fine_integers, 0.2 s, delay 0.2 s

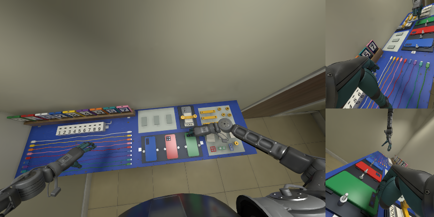R 285 -223 53, 1 31 -95, 4 95 31, 0, tips 23 46 82, 17 50 125, 6 44 76, -10 40 67. L 252 414 155, 0 0 -100, -82 57 0, 96, tips 15 12 123, 21 -106 124, 4 -106 125, -13 -107 122. Base. Head -9 69. Camera 215 -8 818, 36 -5 -93, -15 -99 0
28450,-22336,5301,642,30991,4971,0,2344,4577,8190,1687,4967,12511,587,4375,7623,-999,4036,6673,25213,41428,15540,14580,-27772,23,9600,1505,1198,12309,2111,-10566,12424,396,-10619,12530,-1254,-10690,12154,0,0,0,-1509,11990

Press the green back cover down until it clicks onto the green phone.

27172,-22362,2743,645,30994,4972,0,2111,4378,8038,1729,4704,12484,587,4375,7424,-986,4020,6579,25194,41407,15556,14579,-27772,23,9600,1504,1197,12309,2111,-10564,12424,395,-10617,12530,-1256,-10690,12154,0,9,2,-1528,11991
